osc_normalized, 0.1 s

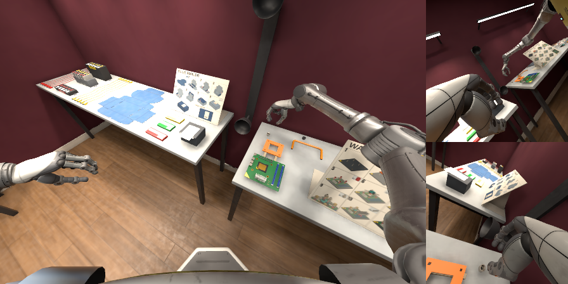R 775 -356 943, -1 1 -100, 72 69 0, 32, tips 15 27 134, 25 74 135, 7 75 135, -11 44 71. L 379 415 1038, 24 -45 -86, -49 71 -51, 29, tips 15 -28 134, 26 -73 135, 7 -74 135, -11 -44 71. Base. Camera 134 0 1459, 68 -1 -73, -1 -100 0

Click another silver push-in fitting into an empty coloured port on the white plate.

[0.033, -0.018, -0.119, -0.002, 0.000, 0.009, 0.39, 0.000, 0.000, 0.000, 0.000, 0.000, 0.000, 0.000, 0.000, 0.000, 0.000, 0.000, 0.000, 0.000, 0.000, 0.000, 0.000, 0.000, 0.000, 0.43, 0.000, 0.000, 0.000, 0.000, 0.000, 0.000, 0.000, 0.000, 0.000, 0.000, 0.000, 0.000, 0.000, 0.000, 0.000]
